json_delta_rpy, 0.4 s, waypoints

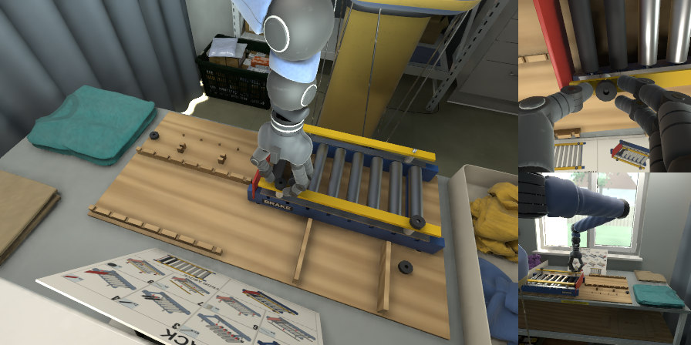R 752 -261 138, 0 0 -100, 25 97 0, 31, tips 0 -27 177, 15 26 178, -15 26 178. Base. Camera 1105 -225 653, -57 -14 -81, -24 97 0

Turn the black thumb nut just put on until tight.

{"arm": {"position": {"x": 1.4, "y": 0.6, "z": 0.4}, "rotation": {"roll": -0.1, "pitch": 0.0, "yaw": 45.1}, "thumb": {"thumb_x": 0.0, "thumb_y": -0.5, "thumb_z": 0.1}, "index": {"index_x": 0.0, "index_y": -1.7, "index_z": -0.1}, "middle": {"middle_x": 0.0, "middle_y": 0.1, "middle_z": -0.1}}, "base": {"forward": 0.0, "left": 0.4, "turn_left": 0.0}}
